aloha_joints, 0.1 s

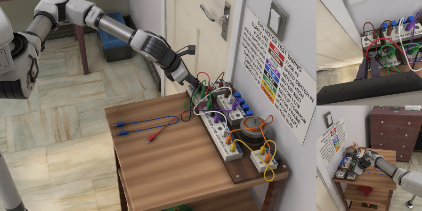R joints -52 95 101 117 126 54 118, 812 -85 884, 62 -19 -76, -30 -95 0, 10. Torso joints 623. Base. Camera 80 -944 1802, 41 61 -68, 83 -56 -1
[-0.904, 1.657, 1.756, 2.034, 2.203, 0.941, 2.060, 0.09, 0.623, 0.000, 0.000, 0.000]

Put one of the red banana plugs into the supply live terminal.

[-0.902, 1.653, 1.762, 2.031, 2.206, 0.940, 2.061, 0.00, 0.623, 0.000, 0.000, 0.000]
